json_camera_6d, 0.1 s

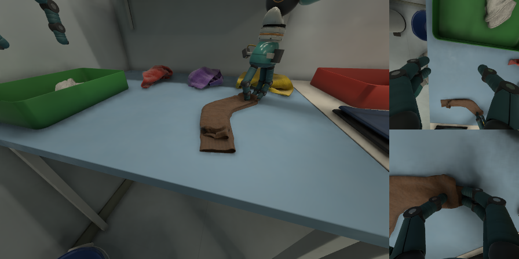R 189 -113 428, -7 84 54, 86 -22 45, 26, tips 0 -21 145, 12 21 146, -12 22 146. L -300 -171 238, -1 81 59, 17 -58 80, 90, tips 0 54 145, 12 -53 147, -12 -53 147. Base. Head -20 35. Camera 174, 0 -81 -58
{"right": {"position": [0.189, -0.113, 0.428], "rotation": [-0.501, -0.501, 0.706, 0.863, -0.223, 0.454], "gripper": 0.026, "thumb": [0.000, -0.021, 0.145], "index": [0.012, 0.021, 0.146], "middle": [-0.012, 0.022, 0.146]}, "left": {"position": [-0.300, -0.171, 0.238], "rotation": [-0.986, -0.104, 0.134, 0.169, -0.578, 0.798], "gripper": 0.090, "thumb": [0.000, 0.054, 0.145], "index": [0.012, -0.053, 0.147], "middle": [-0.012, -0.053, 0.147]}, "base": [0.000, 0.000, 0.000], "head": [-0.349, 0.619]}

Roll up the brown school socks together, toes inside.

{"right": {"position": [0.186, -0.109, 0.427], "rotation": [-0.501, -0.500, 0.706, 0.862, -0.215, 0.459], "gripper": 0.017, "thumb": [0.000, -0.016, 0.145], "index": [0.012, 0.017, 0.146], "middle": [-0.012, 0.018, 0.146]}, "left": {"position": [-0.300, -0.171, 0.239], "rotation": [-0.986, -0.104, 0.134, 0.169, -0.578, 0.798], "gripper": 0.090, "thumb": [0.000, 0.054, 0.145], "index": [0.012, -0.053, 0.147], "middle": [-0.012, -0.053, 0.147]}, "base": [0.000, 0.000, 0.000], "head": [-0.348, 0.619]}
